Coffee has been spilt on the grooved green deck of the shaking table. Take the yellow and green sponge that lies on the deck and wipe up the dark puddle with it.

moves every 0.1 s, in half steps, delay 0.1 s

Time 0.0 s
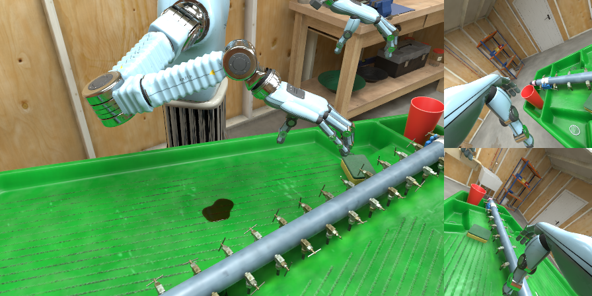C537 R547618415500600500598500479108t516523626i525655627m507655627r489656622l472656603e439596426 L595599494500600500402500521108t516477626i525345627m507345627r489344622l472344603e572562577

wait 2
Rr500488503l500497502
Rr499453501l502470515
Ri501500500r500421478l507429508
Rr501425450l509413473
Rr501457452l504441448
Rr501488476l502477458
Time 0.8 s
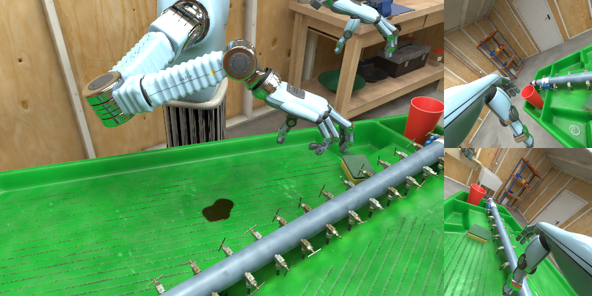C537 R547618415500600500598500479108t516523626i526655627m507655627r489568589l479570598e439596426 L595599494500600500402500521108t516477626i525345627m507345627r489344622l472344603e572562577

Rr501498492l501497482
Rl502500497
R502500504t500504501i500495500m500495500r501499496l501500494
R509504511497498501500
R521508523496496499500t500504500i500495500m500495500l501500496 L499500502
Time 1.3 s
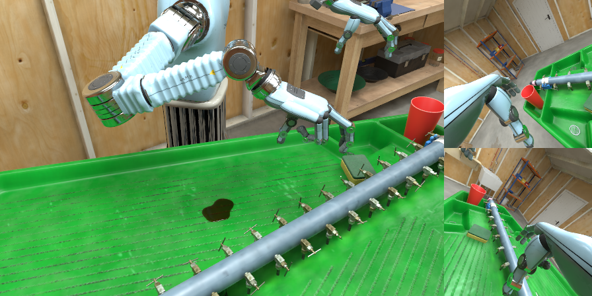C537 R547618415500600500598500479108t516525627i526652627m507652627r490563572l479561565e439596426 L595599494500600500402500521108t516477626i525345627m507345627r489344622l472344603e572562576

R537516541491492499500i500495500m500495500
R549522556487490498500i500495500m500495500
R558526565485488497500t500503499
R565528569485486497500t500503501
R565528572485486497500t500503502
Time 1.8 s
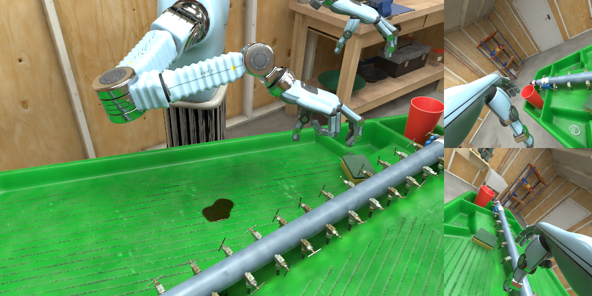C537 R558623426501600490599498486100t516529627i526645627m506646627r491563571l479561563e447591422 L595599494500600500402500521108t516477626i525345627m507345627r489344622l472344603e573562577

R562530570485486497500t500503501
R558530565485488497500t500502499e578518487 Le500502500
R557530562488488497500t500503499e583580495
R560538561488486497500e582596504
R557546555488486497500
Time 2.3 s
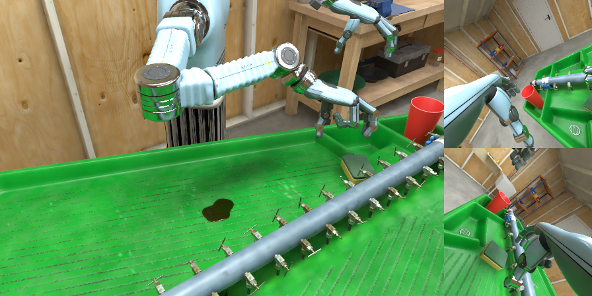C537 R577632445504597475600496500097t516531629i526645627m506645627r491563571l479561563e473596419 L595599494500600500402500521108t516477626i525345627m507345627r489344622l472344603e573562576

R544548539491490496500 L501498503
R529546522494494498500t500500499
R514536507t500499499
R506524499
R501512498
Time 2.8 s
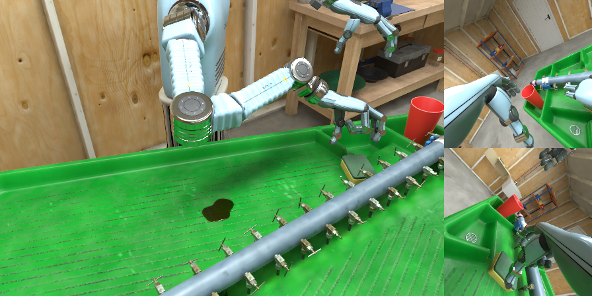C537 R586643452507595469600495507095t516533627i526645627m506645627r491563571l479561563e482607422 L595599494500600500402500521108t516477626i525345627m507345627r489344622l472344603e573562577

hold
hold
hold
R499510497
R502522494
